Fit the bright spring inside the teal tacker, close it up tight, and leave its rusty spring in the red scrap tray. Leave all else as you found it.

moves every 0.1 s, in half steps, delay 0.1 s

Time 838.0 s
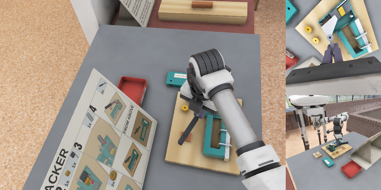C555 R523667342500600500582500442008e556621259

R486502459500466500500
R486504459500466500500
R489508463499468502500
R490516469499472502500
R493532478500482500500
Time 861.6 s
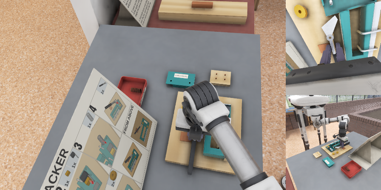C555 R519679329500600501597500476012e561631250

hold
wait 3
R500484500
R500464500
R500450500
R502448501497502501500
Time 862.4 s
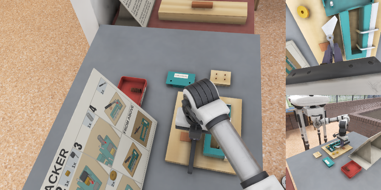C555 R519676329500600501597500476008e561630250

R503456507498506499500
R503468517500512500500e497470512
R508482527500522500500e496462517
R511492534500528500500e491472520
R513500538500532500500
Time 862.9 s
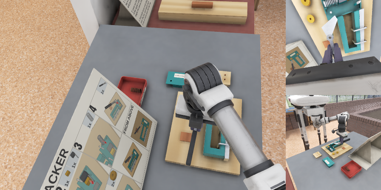C555 R520666333500600500594500467008e561622253

R512504539500532500500
R511504537500532500500
R510506531500530500500
R507512522500520500500
R504516515500510500500
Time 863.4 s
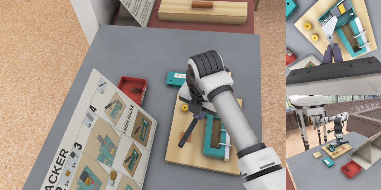C555 R523667342500600500581500442008e556622259

R502510508
R502504504
hold
hold
hold
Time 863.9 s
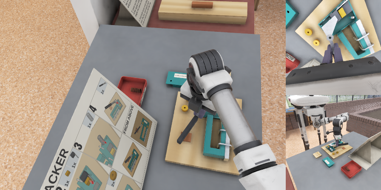C555 R524670344500600500578500438008e555623260

R500500500
R500504500503500499500
R500508500504500498500
R500510500
R498510499501500498500
R499510497501500498500
R499510497
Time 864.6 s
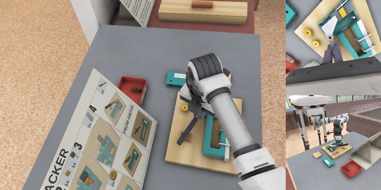C555 R524672344502600502578500438008e555625259

R500512500
R500510500
R500510500
R500508500499500502500
R500510500498500503500
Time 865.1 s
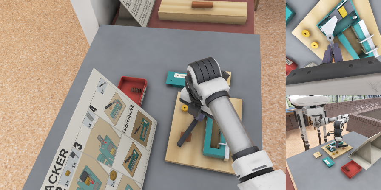C555 R524674344502600503578500438008e555627259

R500510500495500504500
R500510500
R499508502
R500510500499500502500
R500510500
